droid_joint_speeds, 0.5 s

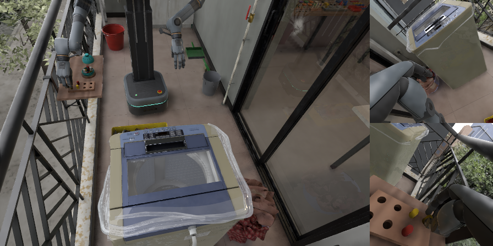R joints 18 36 -4 60 32 -40 7, 627 -524 865, 7 -2 -100, 97 -23 7, 4, tips 17 38 123, 25 60 124, 6 58 124, -13 40 63. L joints 53 49 -79 98 26 -57 81, 620 116 946, 0 0 -100, -100 0 0, 96, tips 17 13 122, 29 -106 123, 6 -107 125, -18 -107 121. Torso joints 795. Base. Camera 1742 -236 1770, -58 25 -77, 29 95 9

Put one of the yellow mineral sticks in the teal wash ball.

[-0.39, 0.06, 0.15, 0.77, -0.13, -0.36, 0.24, 1.00, 0.000, 0.000, 0.000, 0.000, 0.000, 0.000, 0.000, 0.000, 0.000, 0.000, 0.000, -0.006, 0.00, 0.00, 0.00, 0.01, 0.00, 0.00, 0.00, 0.00, 0.000, 0.000, 0.000, 0.000, 0.000, 0.000, 0.000, 0.000, 0.000, 0.000, 0.000, 0.000, 0.000, 0.000, 0.000, 0.000]
